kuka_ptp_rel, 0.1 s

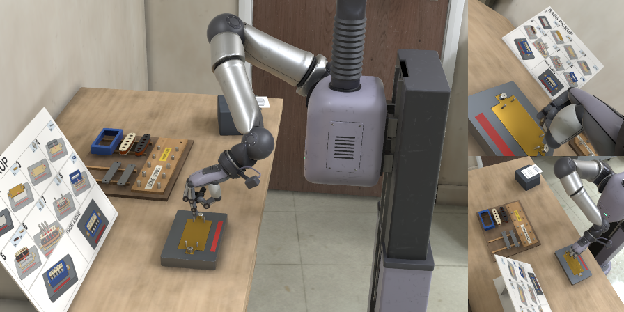R joints 120 1 67 130 55 79 -47, 352 130 927, 19 11 -98, 97 10 20, 0, tips 17 37 68, 15 40 104, 5 37 62, -9 34 55. Torso joints 737. Base. Camera 120 1548 1809, 9 -88 -46, -99 -11 1

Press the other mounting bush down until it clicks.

PTP_REL {A1 -0.17, A2 0.82, A3 -1.79, A4 2.02, A5 -1.20, A6 1.58, A7 2.89}
